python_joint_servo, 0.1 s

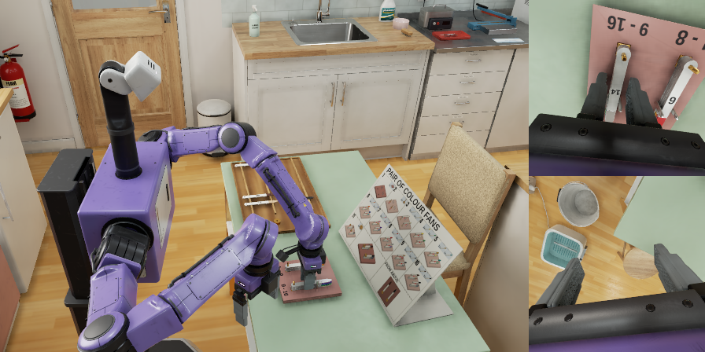R joints 152 78 48 124 -27 -123 129, 383 -317 1052, 0 0 -100, 68 74 0, 94. L joints 114 -14 35 65 -15 -65 75, 537 -48 843, 0 0 -100, -15 99 0, 28. Torso joints 715. Base. Camera 372 -1056 1910, 3 83 -56, 100 -3 1
right.servo_j([2.653, 1.355, 0.841, 2.173, -0.471, -2.152, 2.259])
right.gripper.move(0.094)
left.servo_j([1.989, -0.251, 0.619, 1.143, -0.262, -1.137, 1.304])
left.gripper.move(0.028)
torso.move(0.715)
base.move(0.000, 0.000, 0.000)

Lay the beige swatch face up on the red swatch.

left.servo_j([2.009, -0.241, 0.624, 1.163, -0.259, -1.140, 1.305])
